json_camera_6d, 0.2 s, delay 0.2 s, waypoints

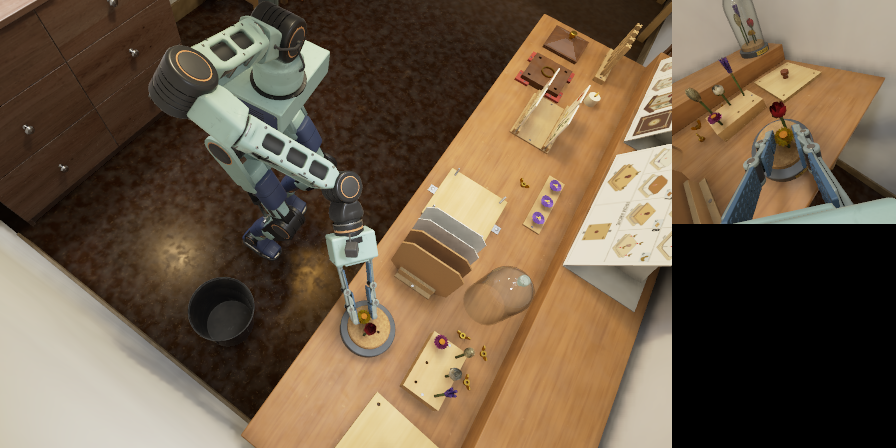R 59 192 927, 17 96 21, -95 22 -22, 30. Base. Camera 991, 11 -42 -90
{"arm": {"position": [0.059, 0.192, 0.927], "rotation": [0.257, 0.161, -0.953, -0.951, 0.217, -0.220], "gripper": 0.030}, "base": [0.000, 0.000, 0.000]}

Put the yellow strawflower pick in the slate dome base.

{"arm": {"position": [0.059, 0.193, 0.928], "rotation": [0.262, 0.162, -0.951, -0.948, 0.226, -0.223], "gripper": 0.024}, "base": [0.000, 0.000, 0.000]}
